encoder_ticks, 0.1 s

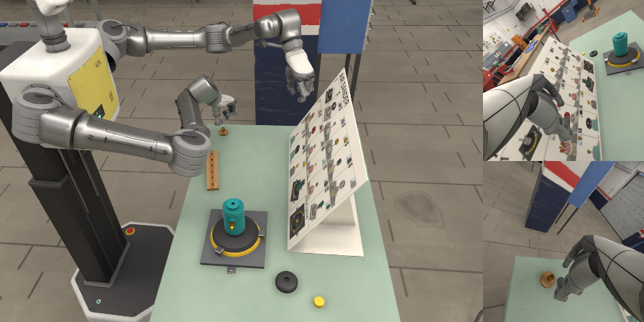R joints 73 9 -85 105 38 -64 59, 457 258 62, 0 0 -100, 50 87 0, 12, tips 16 30 122, 18 71 123, 7 48 80, -11 43 71. L joints 66 44 -37 92 79 -79 -5, 731 140 254, 0 0 -100, -54 84 0, 15, tips 16 -29 122, 18 -72 124, 7 -47 80, -11 -44 71. Torso joints 776. Base. Camera 729 -917 910, -13 74 -66, 99 14 -4
2880,2151,1084,3246,2480,1323,2722,12,16,30,122,18,71,123,7,48,80,-11,43,71,2795,2544,1630,3091,2950,1147,1996,15,16,-29,122,18,-72,124,7,-47,80,-11,-44,71,776,0,0,2048

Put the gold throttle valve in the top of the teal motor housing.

2879,2154,1084,3248,2480,1323,2721,13,16,30,122,18,71,124,7,48,80,-11,43,71,2795,2544,1630,3091,2950,1147,1997,14,16,-29,122,18,-72,124,7,-47,80,-11,-44,71,776,0,0,2048
